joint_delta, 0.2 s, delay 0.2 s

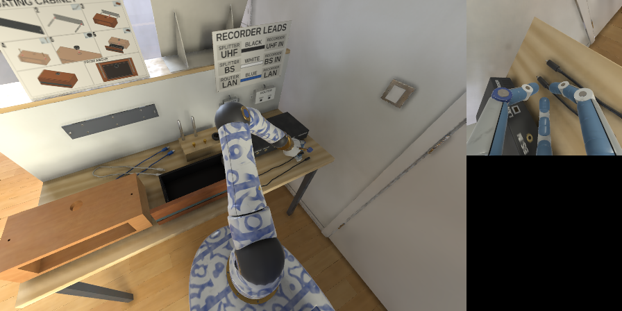R joints 17 58 -45 103 -9 1 -114, 351 -532 825, -4 -70 -71, 4 71 -70, 21, tips 0 -19 146, 16 9 147, -16 9 147. Torso joints 501. Base. Camera 5 107 1523, 55 -37 -75, -55 -83 0

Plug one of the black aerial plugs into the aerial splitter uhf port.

R504504503495500500501501t500500500i500500500m500500500
